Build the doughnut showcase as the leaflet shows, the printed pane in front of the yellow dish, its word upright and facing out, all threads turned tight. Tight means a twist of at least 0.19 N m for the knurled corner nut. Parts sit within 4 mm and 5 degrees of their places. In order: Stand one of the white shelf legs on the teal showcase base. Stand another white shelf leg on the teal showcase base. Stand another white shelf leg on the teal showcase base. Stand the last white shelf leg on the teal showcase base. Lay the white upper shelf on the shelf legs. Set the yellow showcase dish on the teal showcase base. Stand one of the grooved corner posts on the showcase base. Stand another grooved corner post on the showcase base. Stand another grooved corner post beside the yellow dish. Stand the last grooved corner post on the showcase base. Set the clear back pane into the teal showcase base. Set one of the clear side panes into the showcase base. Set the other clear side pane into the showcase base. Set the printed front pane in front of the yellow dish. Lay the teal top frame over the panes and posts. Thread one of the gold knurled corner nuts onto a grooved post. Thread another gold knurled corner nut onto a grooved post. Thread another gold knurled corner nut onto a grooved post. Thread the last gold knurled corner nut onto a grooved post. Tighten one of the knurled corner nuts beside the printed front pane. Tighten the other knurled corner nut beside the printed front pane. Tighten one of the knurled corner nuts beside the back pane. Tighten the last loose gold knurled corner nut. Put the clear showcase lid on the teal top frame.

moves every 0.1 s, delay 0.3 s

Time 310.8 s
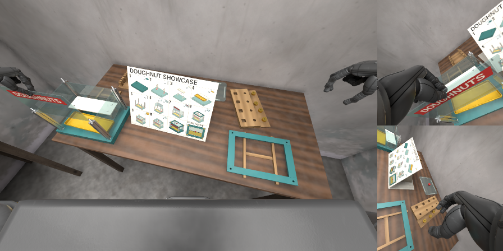C559 R602570318500600499457500591040t513513605i520566605m506565605r491534556l482533550e629549229 L367585336499600504495504400000t512466605i520457606m504454605r491464547l482465543e371545237 E500558

hold
hold
L503509499500500502500
L505519499499500503500
L505531499499500503500
L503538500
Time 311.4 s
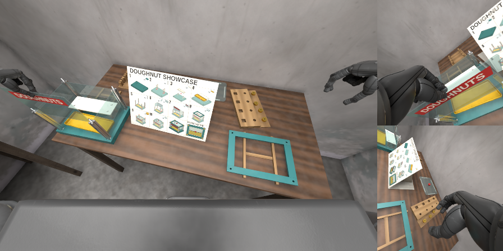C559 R602570318500600499457500591040t513513605i520566605m506565605r491534556l482533550e629549229 L367586336499600504495504400000t512466605i520457606m504454605r491464547l482465543e370545237 E500558

L501543499
L500545499
L501545499
L501544499
L501540498
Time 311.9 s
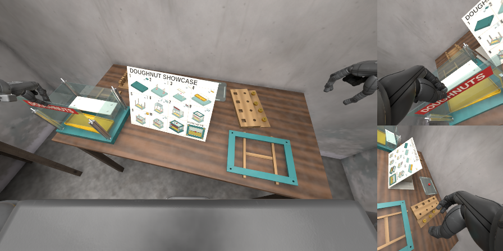C559 R602570318500600499457500591040t513513605i520566605m506565605r491534556l482533550e629549229 L368600336496600503495503400000t512466605i520457606m504454605r491464547l482465543e370546238 E500558

L500534499
L500525499
L500516499
L500508499
hold
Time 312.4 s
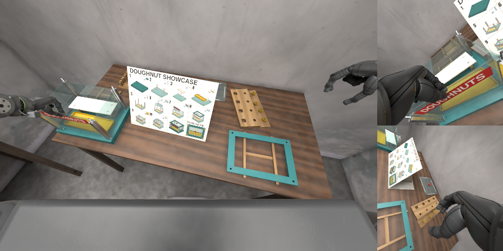C559 R602570318500600499457500591040t513513605i520566605m506565605r491534556l482533550e629549229 L368617336496600503495503400000t512466605i520457606m504454605r491464547l482465543e371549241 E500558

L501500499
hold
hold
hold
R504513498500496500500t500495500i500505500m499506500 Lt503489496i499504498m500503498
R507528498500491500500t500494500i500506500m499507500 Lt500499500i500499500m500501500
